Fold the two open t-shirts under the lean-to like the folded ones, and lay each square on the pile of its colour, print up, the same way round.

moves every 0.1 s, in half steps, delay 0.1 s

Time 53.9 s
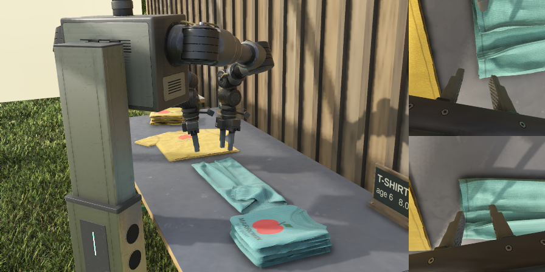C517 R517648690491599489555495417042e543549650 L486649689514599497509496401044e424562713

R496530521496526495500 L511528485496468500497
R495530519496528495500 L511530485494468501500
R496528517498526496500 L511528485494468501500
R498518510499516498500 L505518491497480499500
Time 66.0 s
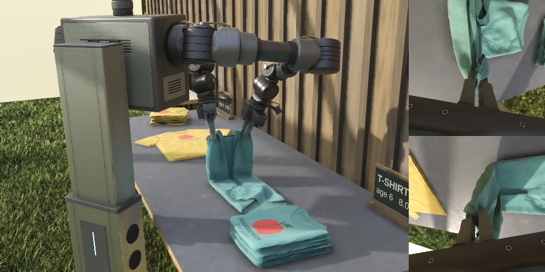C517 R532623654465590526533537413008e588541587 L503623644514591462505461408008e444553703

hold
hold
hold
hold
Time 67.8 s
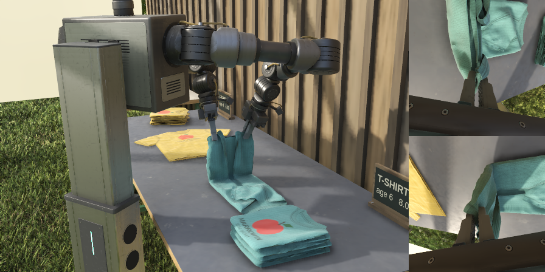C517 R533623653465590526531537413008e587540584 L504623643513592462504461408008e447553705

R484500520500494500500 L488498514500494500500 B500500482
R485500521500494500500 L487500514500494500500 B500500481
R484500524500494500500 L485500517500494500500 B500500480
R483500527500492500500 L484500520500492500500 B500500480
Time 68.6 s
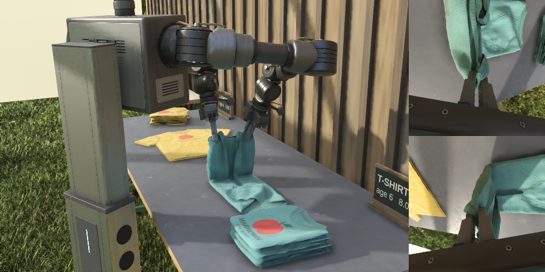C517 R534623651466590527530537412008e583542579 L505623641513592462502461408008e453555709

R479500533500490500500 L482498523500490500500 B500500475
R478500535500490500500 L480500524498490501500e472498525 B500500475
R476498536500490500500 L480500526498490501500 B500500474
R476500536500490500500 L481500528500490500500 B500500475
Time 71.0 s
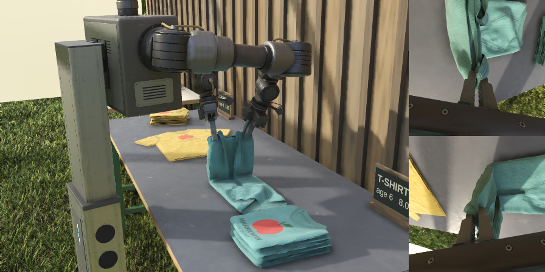C517 R533623653465590526531537413008e563541576 L504623642514591462504461408008e470557724

R489500515500496500500 L490500513 B500500493
R490500513500496500500 L493500509500498500500 B500500495
R494500511 L494500507500498500500 B500500496
R495500509502498499500 L496498506
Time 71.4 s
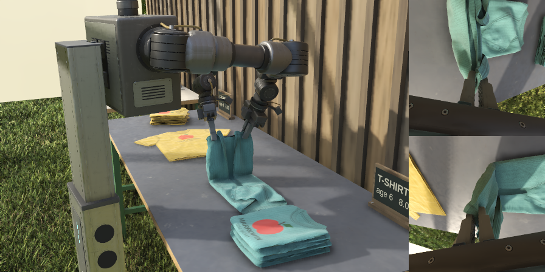C517 R532623654465590525532537413008e561541578 L504623643514591462504461408008e470557725

R496500506 L497500503500498500500
R495500504500498500500 L497500503
R495498504 L497500503500498500500
hold
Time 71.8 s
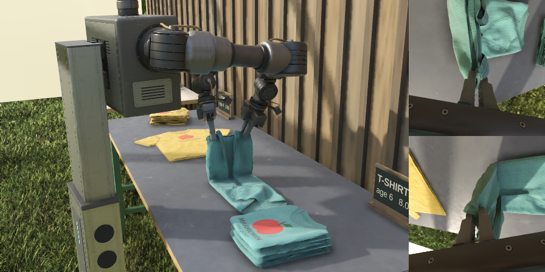C517 R532623655465590526533538413008e561541578 L503623644514591462505461408008e470557725

hold
R502500499
L499500498
hold
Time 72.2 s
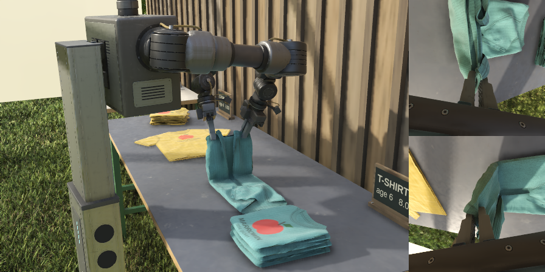C517 R532623655465590525533537413008e561541579 L503623644515591462506461408008e469557726

hold
hold
R505486485 L503486486503506503500
R509472470 L509472470507512506500
R517462454503500501500 L517462454510518509500e584438447
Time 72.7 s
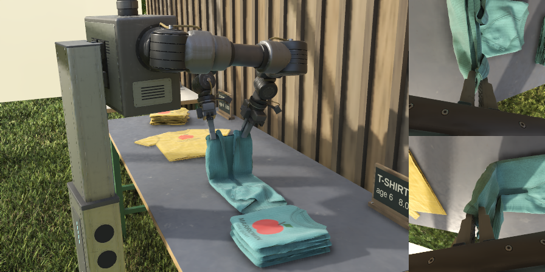C517 R532621654465590525533537413008e561540578 L503621643513592463504462407008e471556725

R521462443505500502500 L521462443513520510500e596410433
R525464437 L524464438515524511500e597402417
R525472435503500503500 L523472436514524512500
R526484433503500503500 L526484433
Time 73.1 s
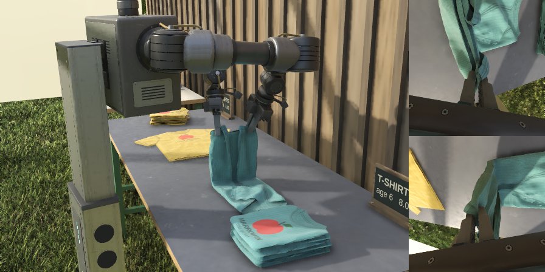C517 R536614642464589528533540414008e566536565 L508614631501596471492471405008e489540711

R527498430503500503500 L527498430500504500500
R527510430503498501500 L526510428496500495500
R527518430503498501500 L524518429495498493500
R525524431505500502500 L525524431495498493500
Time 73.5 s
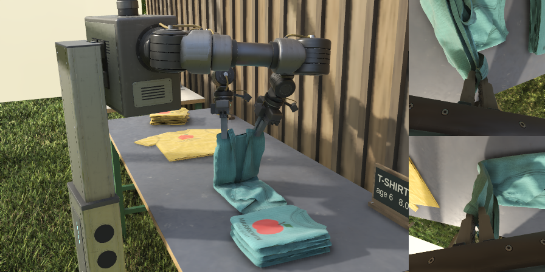C517 R543615626463588530533543416008e570537545 L514615615500596471488471405008e501540693

R526530433 L524528433495498493500
R523534436503500503500 L524532438495498493500
R520532446 L522532445495498493500
R516532456503500501500e495510458 L518530455495498493500
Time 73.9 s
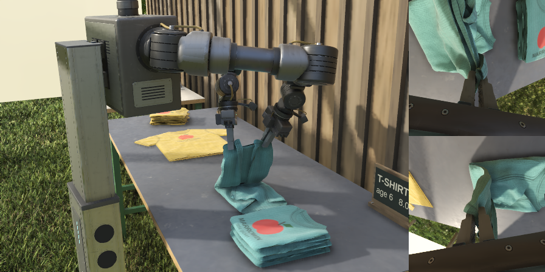C517 R547620614461586533532546417008e570540534 L518620603504595468488469406008e503545685

R515524468 L512524467496498495500
R507514482502500499500 L506514482
hold
hold
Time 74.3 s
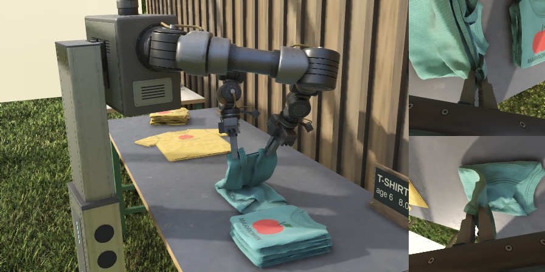C517 R549624608461586534532547418008e569541528 L521625597507594466489467406008e504550679

hold
hold
R500500500
hold
R499500503 B500500499
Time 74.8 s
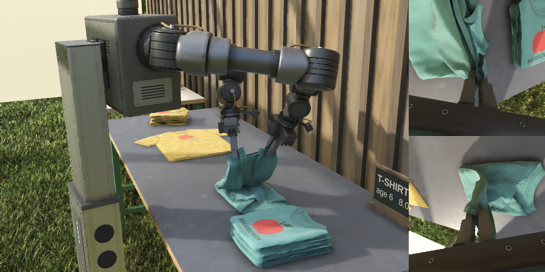C517 R549624608461586534532547417008e569541527 L520624598507594466489467406008e504550679

L499500503500498500500 B500500497
R498500505 L498500505 B500500493
R499500507500498500500 L498500505 B500500490
R499500509 L499500507500498500500 B500500487
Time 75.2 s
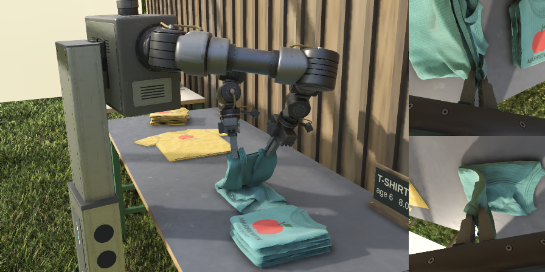C517 R549625607462586534531547417008e568542526 L520624597507594466488467406008e505550679

R499498513500496500500 L499500509500496500500 B500500485
R497498519500496500500 L497500514500496500500 B500500482
R495500524500494500500 L496500517500496500500 B500500480
R494500527500494500500 L498500520500494500500 B500500479
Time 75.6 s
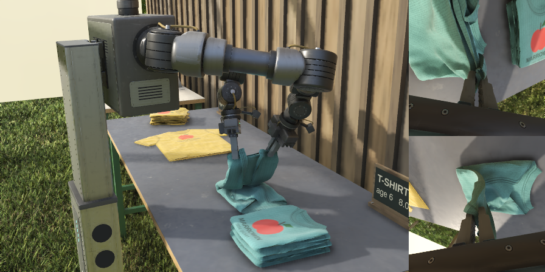C517 R550624605462586535529547416008e566541524 L521625595506594466486467407008e508550678

R494500531500492500500 L499500522500492500500 B500500478
R495500535500492500500 L498500525500492500500 B500500477
R493500535500492500500 L496500528500492500500 B500500476
R493498535500492500500 L497500529500492500500 B500500476
